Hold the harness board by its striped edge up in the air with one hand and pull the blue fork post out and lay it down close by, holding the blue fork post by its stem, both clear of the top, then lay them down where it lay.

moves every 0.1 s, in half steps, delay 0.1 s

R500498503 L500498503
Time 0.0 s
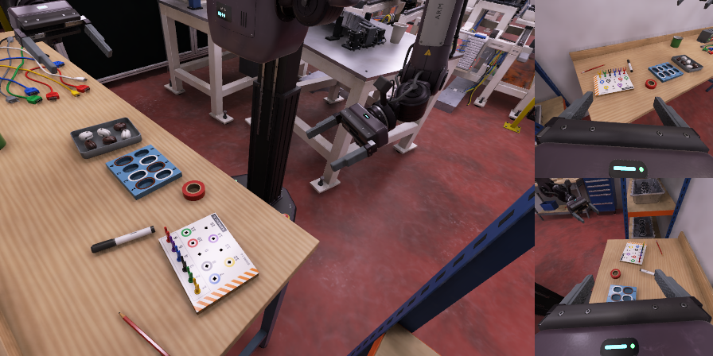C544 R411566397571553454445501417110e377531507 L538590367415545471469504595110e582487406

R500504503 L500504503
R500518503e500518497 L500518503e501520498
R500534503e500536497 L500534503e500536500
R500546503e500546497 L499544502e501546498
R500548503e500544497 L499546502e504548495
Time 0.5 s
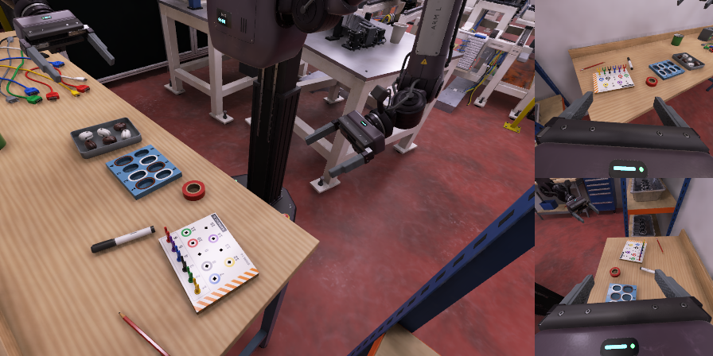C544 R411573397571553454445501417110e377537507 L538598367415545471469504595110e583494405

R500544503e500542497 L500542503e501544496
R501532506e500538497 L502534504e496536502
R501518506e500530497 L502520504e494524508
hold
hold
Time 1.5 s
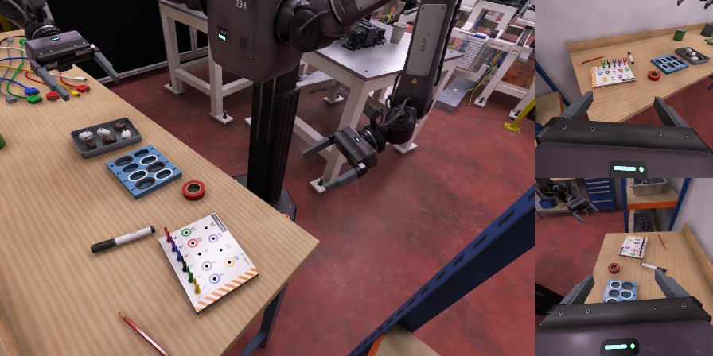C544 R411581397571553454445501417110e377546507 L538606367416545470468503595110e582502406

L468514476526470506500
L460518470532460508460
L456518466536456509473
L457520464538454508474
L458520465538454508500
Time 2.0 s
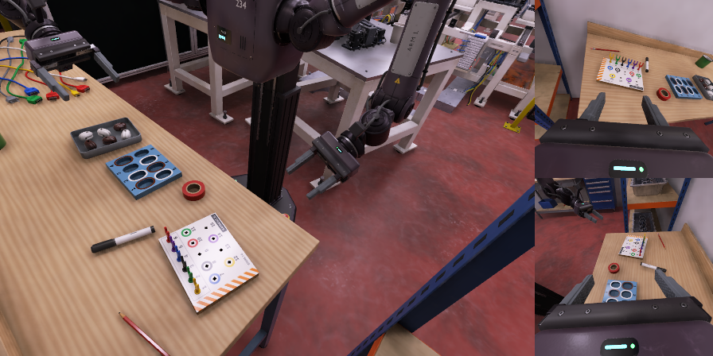C544 R411581397571553454445501417110e377546507 L528610358425550457440475576059e583503406

L457520467538456508486
L457522467538456508500
L457522467538454508487
L459520468539454509500
L459520468539454509486
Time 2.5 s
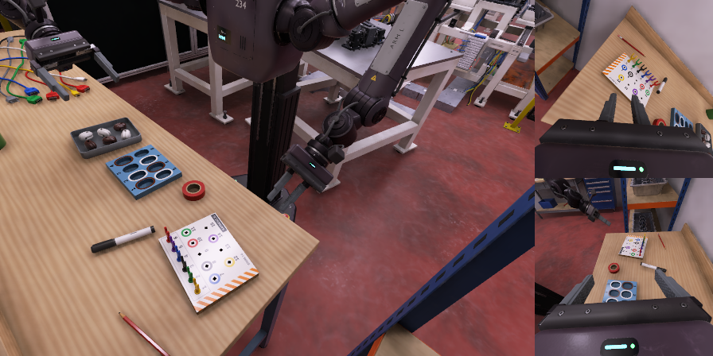C544 R411581397571553454445501417110e377546507 L515617348441563449419449530026e584505404

L457522470538456508500
L457522470538456508488
L457522470539454509500e506564453
L461522472538456508500e505578450
L471520481527466505500e505576460
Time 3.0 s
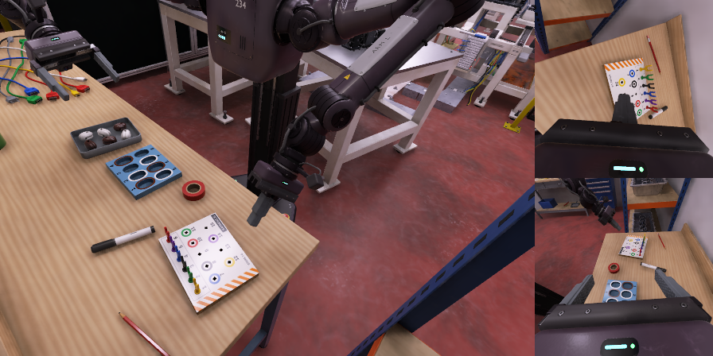C544 R411581397571553454445501417110e377546507 L503623339457577453423441474000e586517395

L482516490517478504500
L485514493513484503500
L485512493513486503500
L487514494513486503500e503576481
L491516492512484502500e491550480
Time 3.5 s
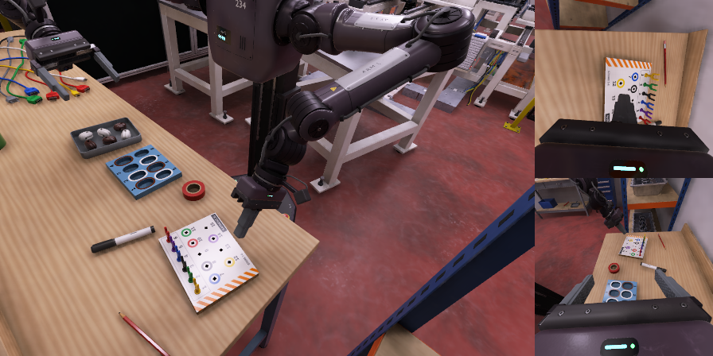C544 R411581397571553454445501417110e377546507 L497628335463583459433445450000e587535387

L492520491512482502500e471506473
L485520493513484503500
L484514497510490503500
L492504501
hold
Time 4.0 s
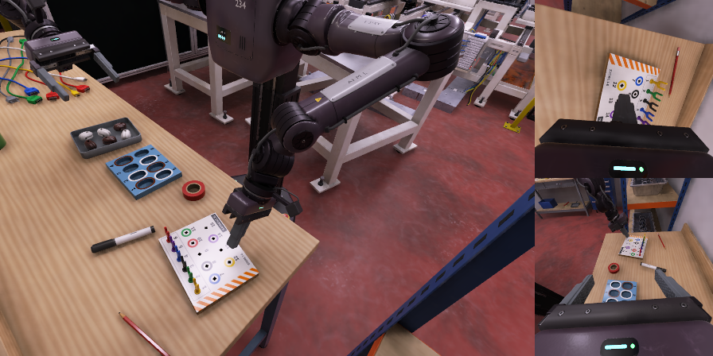C544 R411581397571553454445502417110e377546507 L494634333467587463441450436000e580537381

hold
hold
hold
L500496503
L502494504
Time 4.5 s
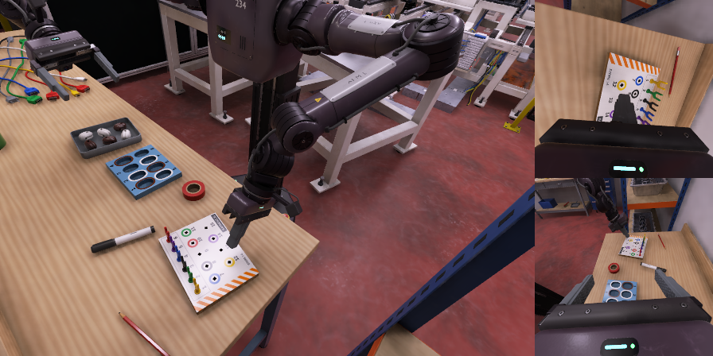C544 R411581397571553454445501417110e377546508 L494634333466587463441450436000e580537381

hold
hold
hold
L500502503
L500514500
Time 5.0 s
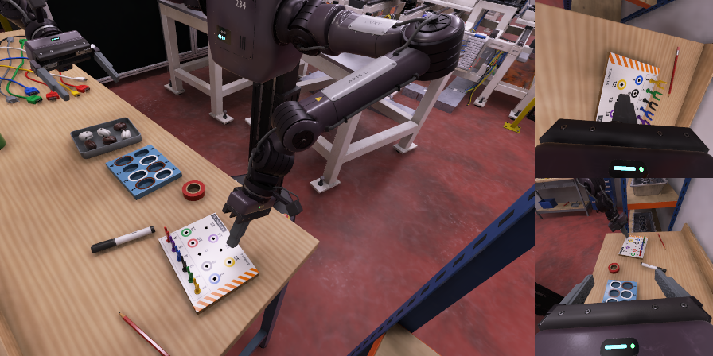C544 R411581397571553454445501417110e377546507 L494634333466587463441450436000e580537381

L498526496
L495534496
L495536496
L501526498
L507514501
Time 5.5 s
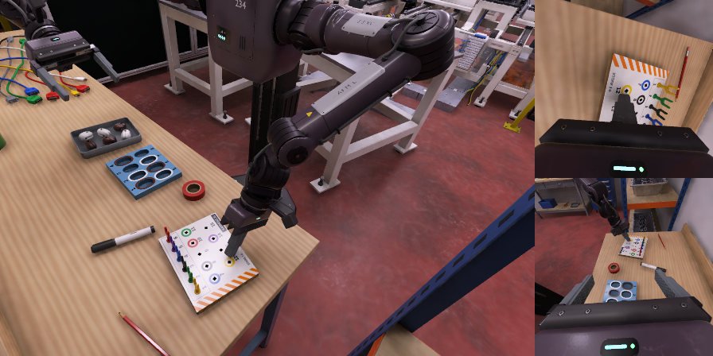C544 R411581397571553454445502417110e377546507 L493642331467587463441450436000e574536377

L522506502
L539508504
L550506505501498498500
L556506505
L553506505
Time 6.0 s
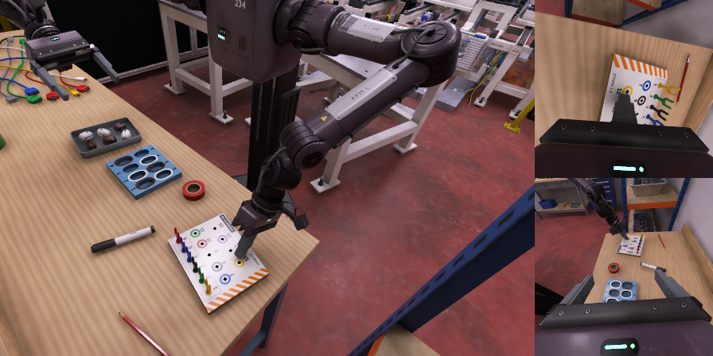C544 R411581397571553454445501417110e377546508 L500642331466586462442449436000e582541381

L542508509501500498500e557626563
L538508514e535606558
L551508514e529568556
R499500502 L554508514e523544550
L555508512
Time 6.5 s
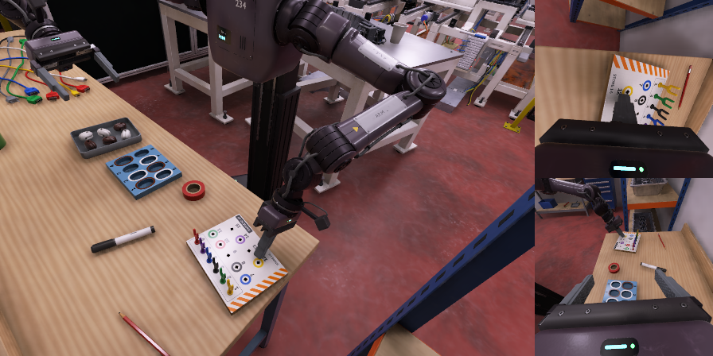C544 R411581397571553454445501417110e377546507 L512642332466586462442449437000e597570401

L555508509
L555508509
L553508508
L553508508
L552506507
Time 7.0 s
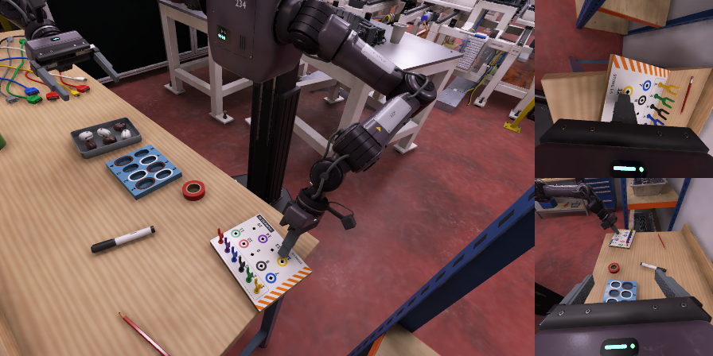C544 R411581397571553454445501417110e377546507 L525642333465586462442449437000e601575412

L540498508
L529490506501500498510e500514516
L517480501499500502508e498512512
L511476496495504506511
L516480487490510515500
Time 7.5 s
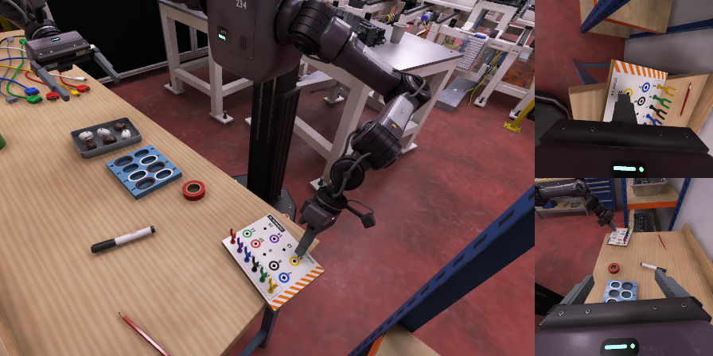C544 R411581397571553454445502417110e377546507 L533640333465586462442448437000e602579419

L525486479486512523513e495532537
L532490474483514527500e492536538
L532492474481516529506
L533490473481516529500
L533490476481516529506
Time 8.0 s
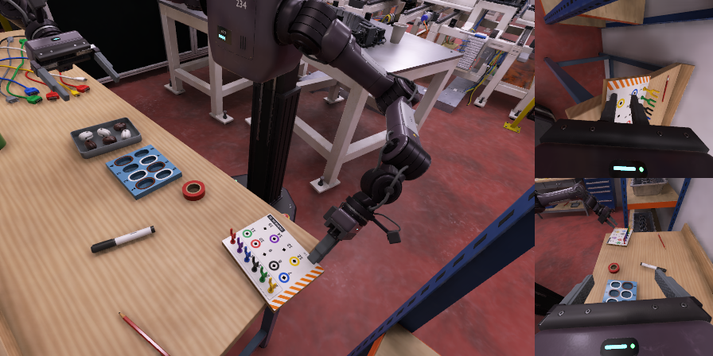C544 R411581397571553454445501417110e377546507 L542637326439566457451426455024e601586428

L533490476481514529500
L532490477483514527500
L527490481484512523500
L521492487489510517500
L512494495495506509500
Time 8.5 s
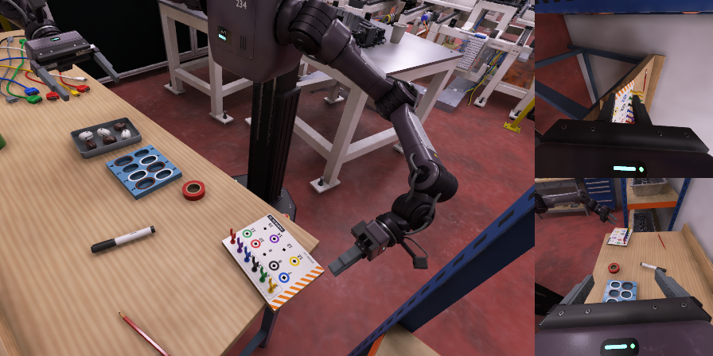C544 R411581397571553454445501417110e377546507 L549635320421545458464411472030e600586424

L503496500497502503500
hold
hold
hold
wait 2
L499498504
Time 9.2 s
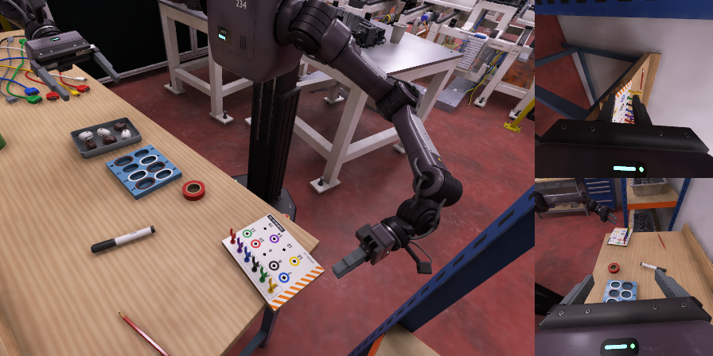C544 R411581397571553454445501417110e377546507 L550635319419542458466410474030e600585422

hold
hold
hold
L497504503496500505506
L496512502490500512511
L494518501485498518500
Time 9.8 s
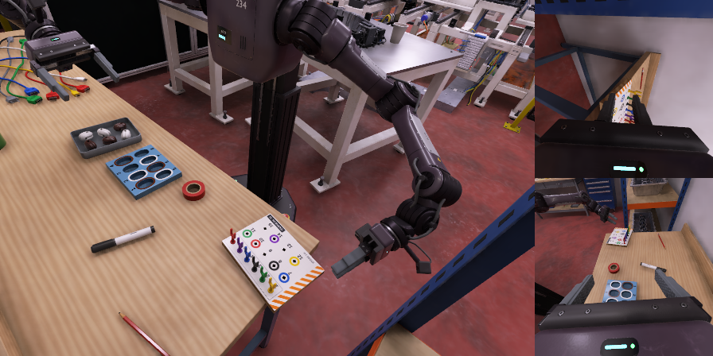C544 R411581397571553454445501417110e377546507 L549636319418539458469408475030e599587423

L494520501481498523516
L493524502478500526500
L493524502478500526504
L487524503481502523500
L479520503483504520493
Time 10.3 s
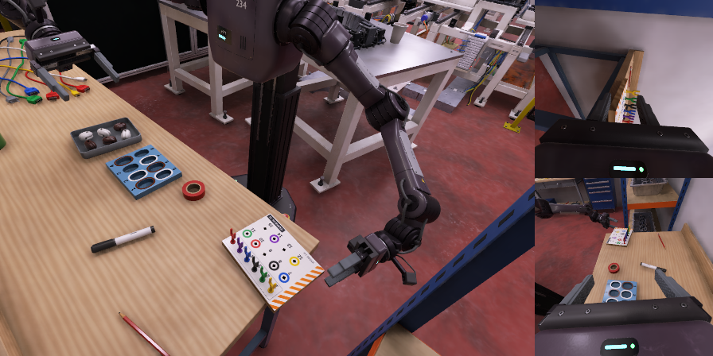C544 R411581397571553454445501417110e377546507 L548642319413514453489401491046e594594421

L466510503488508514500
L456504505495514506497
L448500506499516502500
L446498505500516500500
L456496505500516500500
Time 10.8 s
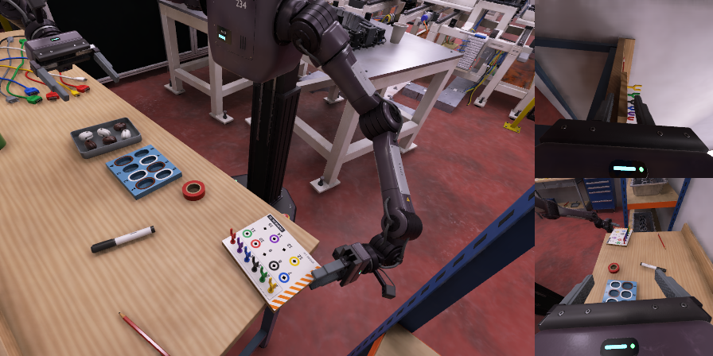C544 R411581397571553454445501417110e377546507 L538645319408500461500400500036e589596413

L469496506500512500500
L483498504
hold
hold
L499498504500500500464
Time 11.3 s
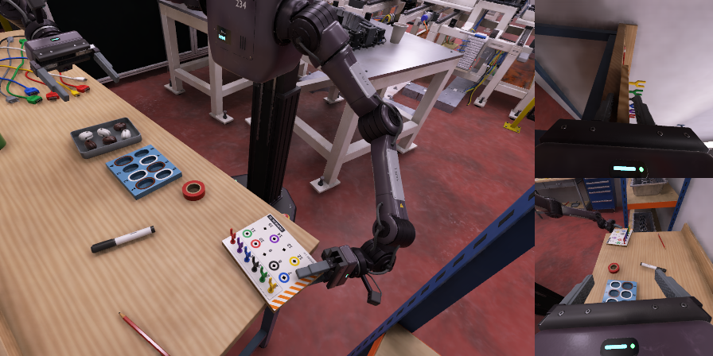C544 R411581397571553454445501417110e377546507 L531645320405500469500400500036e587595408

hold
L500498503
hold
hold
hold
hold
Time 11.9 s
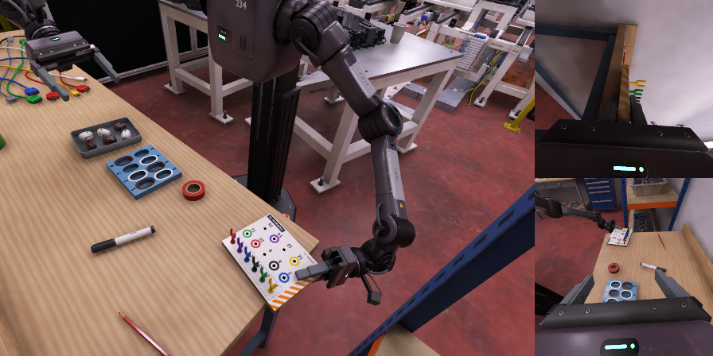C544 R411581397571553454445502417110e377546507 L531645320405500469500400500015e587595408

hold
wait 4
L500494503
hold
hold
hold
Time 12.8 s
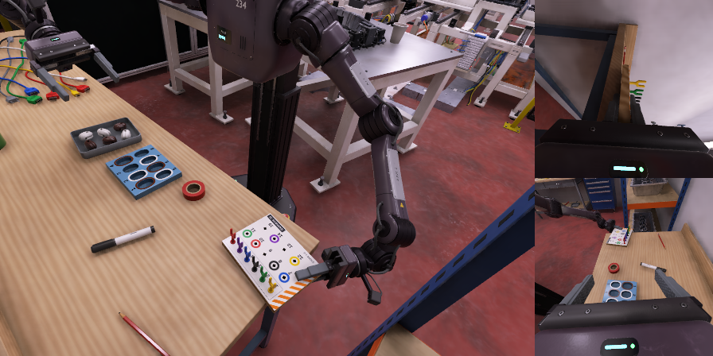C544 R411581397571553454445501417110e377546507 L531645320405500469500400500015e587595408

R517502496503506503484 L499486504
R534504487509514505471 L497474503
R555508478514522509500 L492458506497504500500
R567512470517528511460 L483446512497508500500
R574514468519530511460 L467436514494512501500
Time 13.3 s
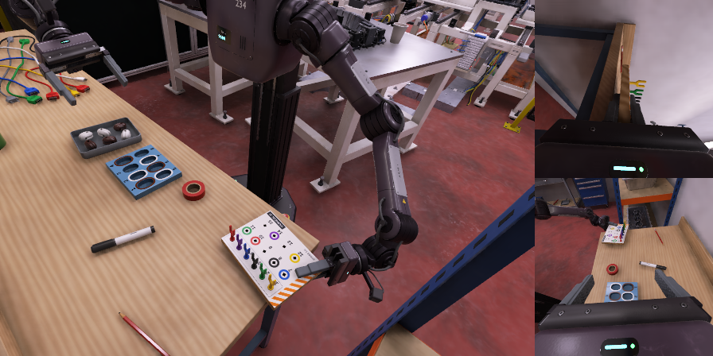C544 R420583392562560450435505425102e377546504 L529639321404501471498400502015e590593411

R574514468519532511461 L455432520491516498500
R574512468519532511500 L447432523490520497500
R575512469519532511478 L443438525488522495500
R577512467520532514500 L439444527487524494500e499480473
R575512469520532514487 L433454530487526494500e494480464
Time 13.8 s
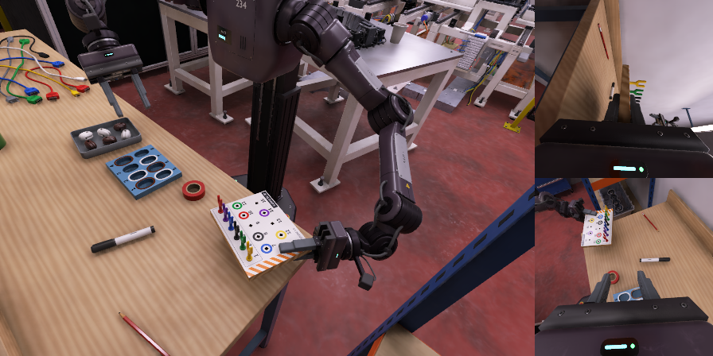C544 R441587382539576448414510449044e384541483 L516622326401504488495401512015e593588409

R575512469519532511500 L432458532487528494500e490474458
R574514470519532511500 L431460533485528493500e490470455
R571518471518530513500 L432462532485528493500e486468452
R566524471515526510500 L436464530487526494500
R554534469512520507500 L448470525491520495500
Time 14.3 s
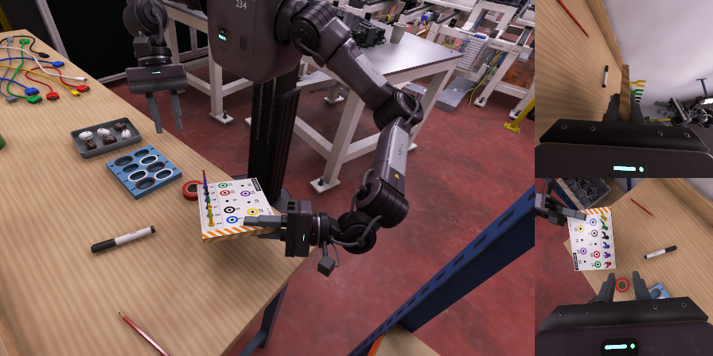C544 R459591373518587455403507475031e400534462 L498613333401511511492404527015e591582400

R544540469509514505497 L463478519493514496500
R533538476505508504500 L481486513
R521528484502506501500 L496492507500502500500
R511514493
hold
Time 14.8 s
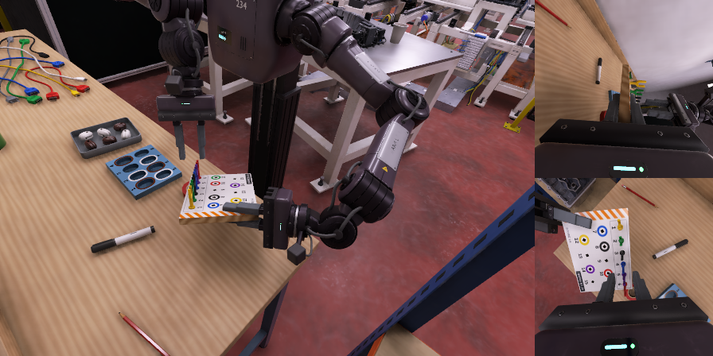C544 R471602364508591460401504489028e418536449 L490609336404515521493406534015e589577394

hold
hold
hold
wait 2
L501496506
R499496507 L501496508
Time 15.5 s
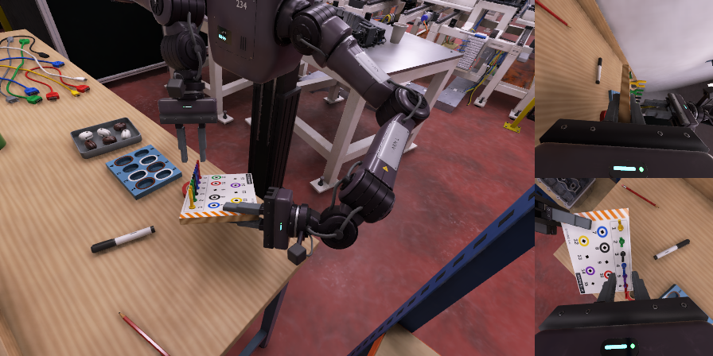C544 R471602364508591460401504488028e418536449 L490609336404515521493406534015e589577394

hold
L501496506
hold
hold
R502510501500500500497
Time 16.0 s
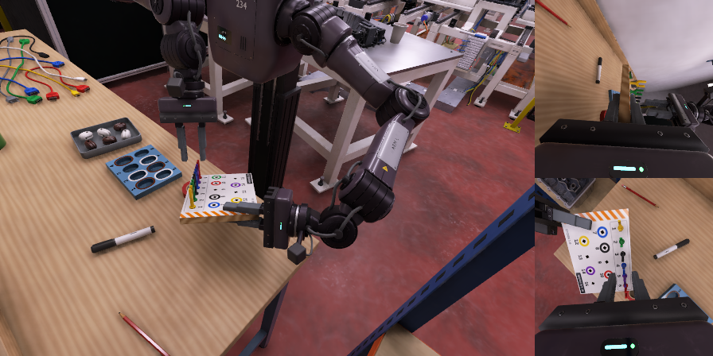C544 R471601365508591460401504488028e418536449 L490609337404515521492406534015e589577394

R503522497
R503534490
R503542487497500500497
R504542485
R503536487
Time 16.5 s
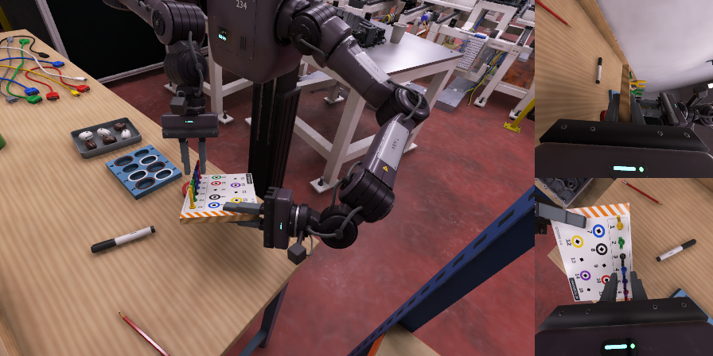C544 R472611361508591459401504488022e420541447 L490609337404515521492406534015e589577394

R502524491
R501516498
R500506500
hold
hold
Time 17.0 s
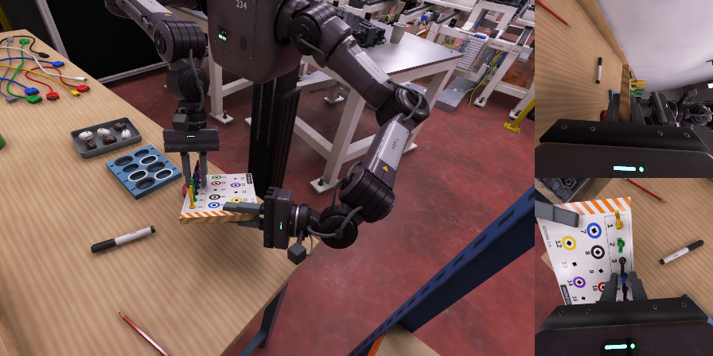C544 R472616359508591459401504488022e421543446 L490609337404515521492406534015e589577394

R499498504500500500478
hold
hold
hold
hold
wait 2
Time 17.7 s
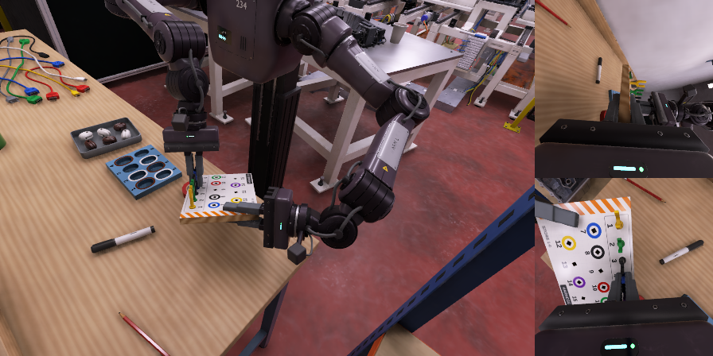C544 R472616359508591459401504488005e421543446 L490609337404515521493406534015e589577394

hold
R501494506503500500500
R501490506504500501500
R499486507507500501500 L502496504502500501500
R499482510507500501500
R498476512506500502500
R497472513506500502500
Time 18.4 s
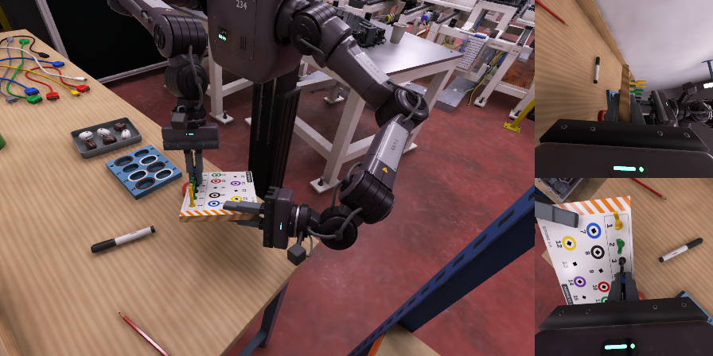C544 R472613360508593464401504489005e424540445 L490609337403513522495405532015e588577394

R497474513
R498482512
R499490507
hold
R500498503
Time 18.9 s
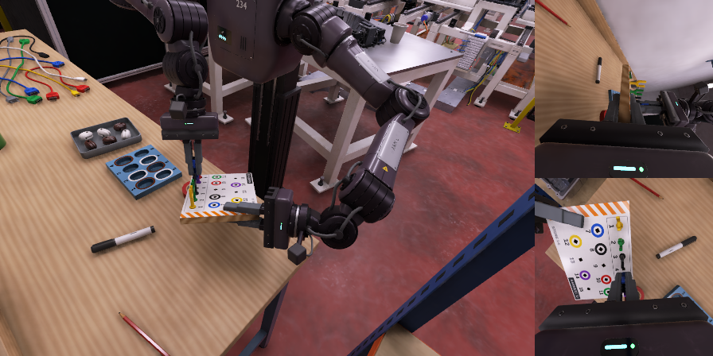C544 R472609362507594466401503489005e424538446 L490609337404515521493406534015e589577394

hold
R499496504
R489484507
R478474511 L499496504503498500500
R464472512494502501500 L500498500506494499500
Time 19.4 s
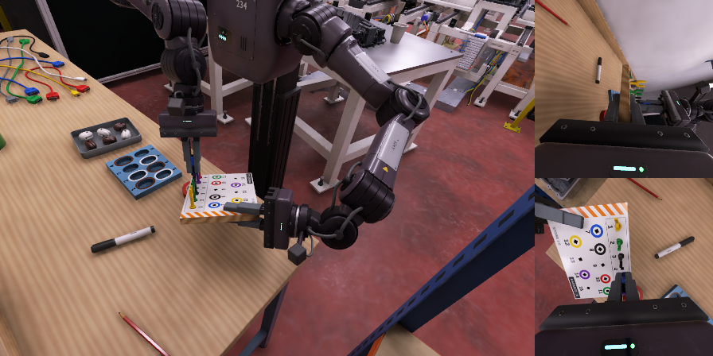C544 R470606362507594466401503489005e424537446 L490609337403515521493406534015e589577394

R453478510489504501500 L499502494510490498500
R446496502482504500500 L500506487514484496500
R444518498476506498500 L501508480516480493500
R447536495470508498500 L502510476519478493500
R454546496469508500500 L503508474521476494500
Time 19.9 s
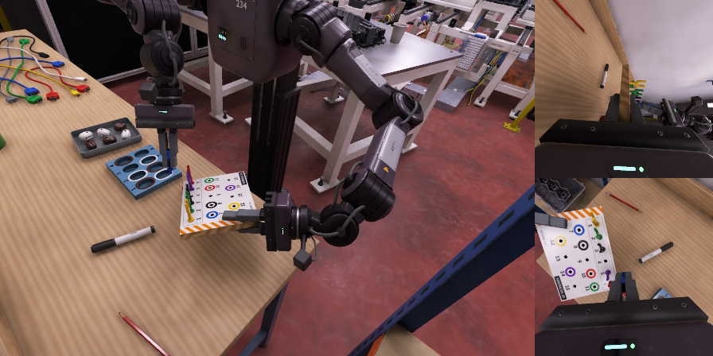C544 R457606362505587451400502493005e410538453 L490612332402519509484404521015e589581397

R470560496473506501500 L505510475522474492500
R481572497477504499500e474544515 L504510477520476491500
R490582499480504499500 L502510476519476493500
R497588500482506500500 L503512474519476493500
R499586502482504500500 L504512477518478494500
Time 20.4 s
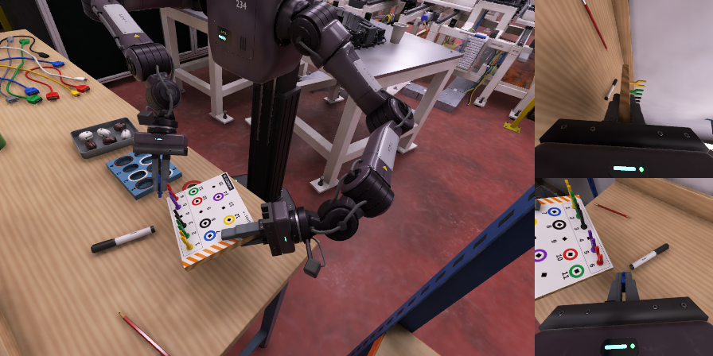C544 R450626360501574433400500498005e399551461 L491616324404527490473404498015e588588401

R500576500484502500500 L503510481517480496500
R499560502490502499500 L502512488514484496500
R500542503494502501500 L502512491511488496500
R500524503 L502514491508492499500
R500514503 L502514494506492499500
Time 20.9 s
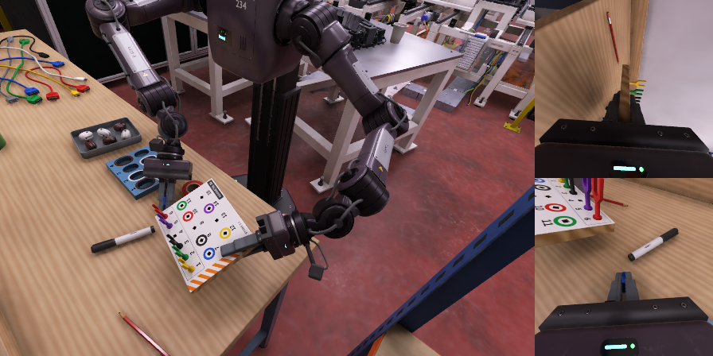C544 R450643360499567426400500501005e400562461 L491620319409535479469407481015e587591403

R500504503498500499500 L501510496506494499500
R500502503500500500529 L501504498506496499500
L502500501
hold
hold
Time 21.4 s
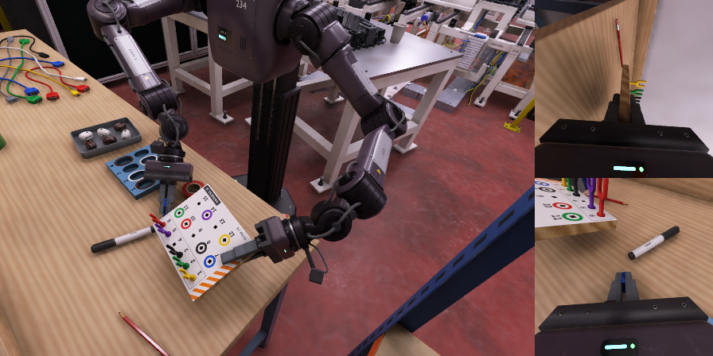C544 R450645360499567426400500501018e401563461 L492623317410537477469408476015e586592402

R500498503
hold
hold
hold
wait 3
L499496502
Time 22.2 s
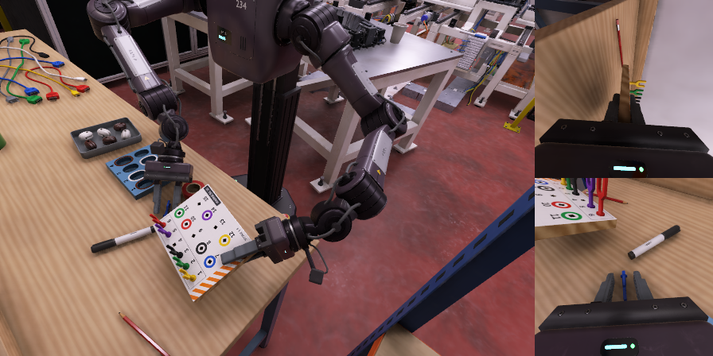C544 R450645360499567426400500501034e401563461 L492623317410537477469408476015e586592403

hold
hold
hold
R500486503 L501510506
R501472506 L501526506500498503505
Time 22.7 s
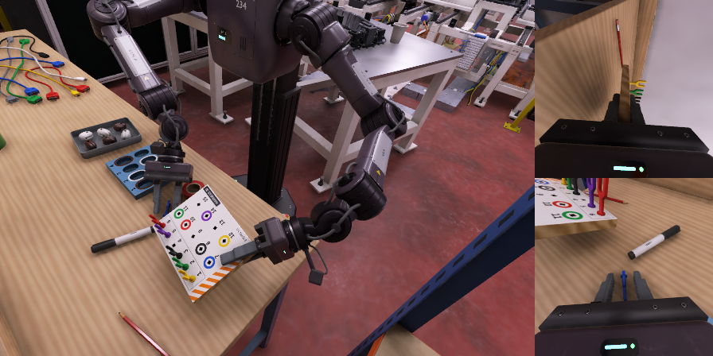C544 R450644360499567426400500501034e400563461 L492624317410537477468408476015e586592402

R498460512 L499540504
R499450520 L500546503498500499517
R500446534 L500538503
R499442546 L501528506501500498532
R501442552e472468524 L501518506501500496500
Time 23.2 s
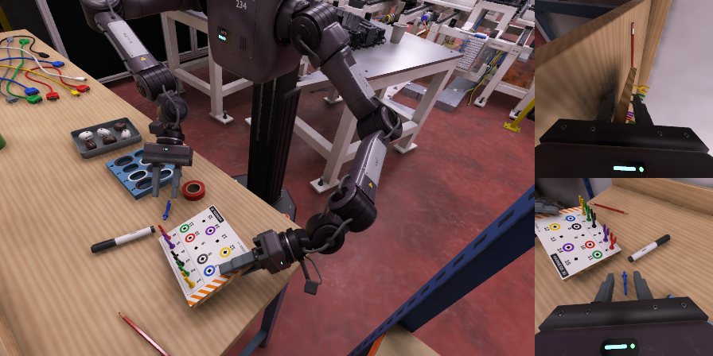C544 R450632366499567426400500501034e396558464 L492635317410537476468408477039e584594403

R500442557e474466525 L501508506499502492524
R500444557 L502502504497502487500
R499450554500500500500 L503502505497502485500
R500458541 L505502507498502480500
R501470530 L505502507499502476500
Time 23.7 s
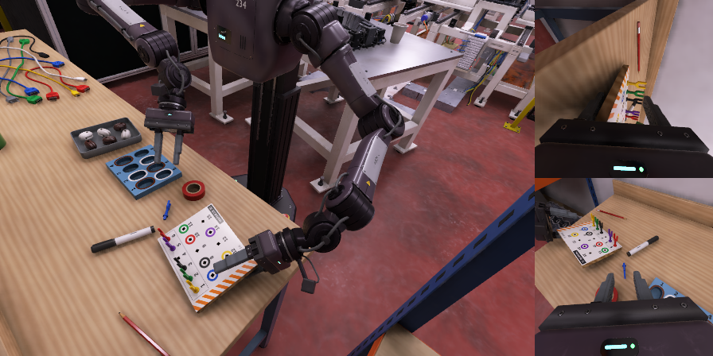C544 R450618380499567426400500501034e389550473 L491637317414545477459411479070e584592401

R502484517 L506502508498504475500
L508500512496504476500
R500498503 L513498513497502482500
L514496517499502489500e507492501
L519494521499500494500
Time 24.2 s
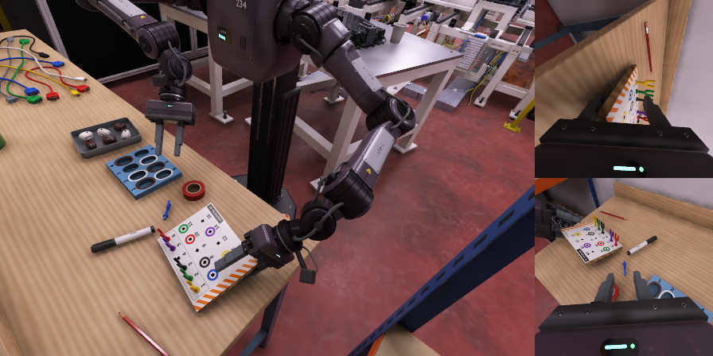C544 R450615383499567426400500501034e388548475 L494638320424562478441421483071e587585398

L523496522500500497500
L525496520
L525496520
L523498522
L522498521
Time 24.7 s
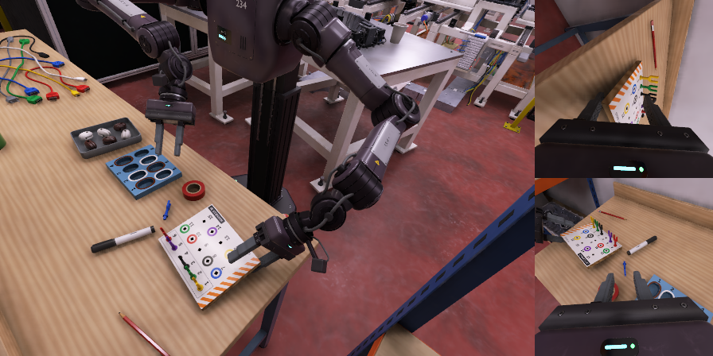C544 R450615383499567426400500501034e388548475 L501638325425562478440422482071e592585404

L517496517
L513496513
hold
hold
hold
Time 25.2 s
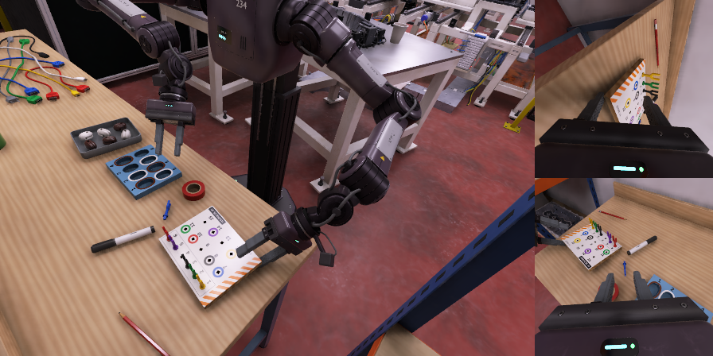C544 R450615383499567426400500501034e388548475 L504638327425562478440422483071e594585407

L504498501501500496500
L510500501502500491500
L514500499503500487500
L518500497504500485500
L518500497503500490500
